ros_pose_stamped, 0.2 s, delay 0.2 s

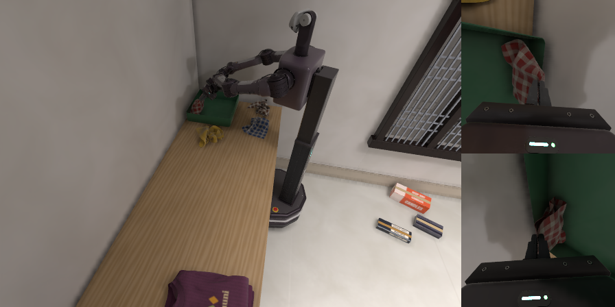R 752 -44 158, 47 60 -65, -67 -24 -71, 2. L 722 41 157, 67 24 -70, 66 24 71, 2. Base. Camera -284 1277 1145, 36 -61 -70, -85 -53 2
right_pose: {position: {x: 0.7520, y: -0.0437, z: 0.1575}, orientation: {x: -0.785, y: 0.455, z: -0.059, w: 0.415}}
right_gripper: {position: 0.0024}
left_pose: {position: {x: 0.7224, y: 0.0407, z: 0.1569}, orientation: {x: 0.532, y: 0.754, z: 0.314, w: 0.222}}
left_gripper: {position: 0.0021}
base: {forward: 0.0000, left: 0.0000, turn_left: 0.000}

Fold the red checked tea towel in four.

right_pose: {position: {x: 0.7222, y: -0.0543, z: 0.1343}, orientation: {x: -0.793, y: 0.471, z: -0.034, w: 0.384}}
right_gripper: {position: 0.0000}
left_pose: {position: {x: 0.6934, y: 0.0313, z: 0.1332}, orientation: {x: 0.541, y: 0.769, z: 0.276, w: 0.200}}
left_gripper: {position: 0.0000}
base: {forward: -0.0001, left: 0.0002, turn_left: 0.000}
